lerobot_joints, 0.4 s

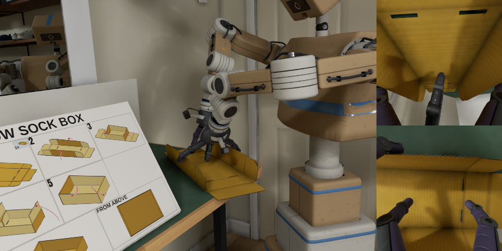R joints 117 -5 -125 93 -51 10 -91, 434 -52 40, 24 4 -97, 17 -99 0, 108, tips 0 -62 146, 0 62 147. L joints 90 23 -95 97 -49 2 -7, 421 13 41, 9 -57 -82, 99 16 0, 126, tips 0 101 127, 0 -103 128. Torso joints 473. Base. Camera 660 1043 379, -17 -96 -21, -98 18 -6
{"right_j1.pos": 117.5, "right_j2.pos": -5.4, "right_j3.pos": -125.3, "right_j4.pos": 92.9, "right_j5.pos": -50.9, "right_j6.pos": 9.7, "right_j7.pos": -91.0, "right_grip.pos": 86, "right_thumb_x.pos": 0.0, "right_thumb_y.pos": -62.3, "right_thumb_z.pos": 145.7, "right_index_x.pos": 0.0, "right_index_y.pos": 62.1, "right_index_z.pos": 147.3, "left_j1.pos": 89.5, "left_j2.pos": 22.9, "left_j3.pos": -95.1, "left_j4.pos": 96.8, "left_j5.pos": -49.5, "left_j6.pos": 1.7, "left_j7.pos": -7.1, "left_grip.pos": 100, "left_thumb_x.pos": 0.0, "left_thumb_y.pos": 100.6, "left_thumb_z.pos": 126.6, "left_index_x.pos": 0.0, "left_index_y.pos": -103.4, "left_index_z.pos": 127.6, "t1.pos": 473.2, "forward.pos": 0.0, "left.pos": 0.0, "turn_left.pos": 0.0}

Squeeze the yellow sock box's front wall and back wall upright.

{"right_j1.pos": 119.1, "right_j2.pos": -4.8, "right_j3.pos": -124.3, "right_j4.pos": 93.5, "right_j5.pos": -51.4, "right_j6.pos": 11.0, "right_j7.pos": -90.9, "right_grip.pos": 83, "right_thumb_x.pos": 0.0, "right_thumb_y.pos": -61.2, "right_thumb_z.pos": 145.8, "right_index_x.pos": 0.0, "right_index_y.pos": 59.6, "right_index_z.pos": 146.7, "left_j1.pos": 89.7, "left_j2.pos": 22.8, "left_j3.pos": -95.1, "left_j4.pos": 95.7, "left_j5.pos": -49.5, "left_j6.pos": 2.4, "left_j7.pos": -7.9, "left_grip.pos": 100, "left_thumb_x.pos": 0.0, "left_thumb_y.pos": 101.6, "left_thumb_z.pos": 126.2, "left_index_x.pos": 0.0, "left_index_y.pos": -101.2, "left_index_z.pos": 128.8, "t1.pos": 473.4, "forward.pos": 0.0, "left.pos": 0.0, "turn_left.pos": 0.0}
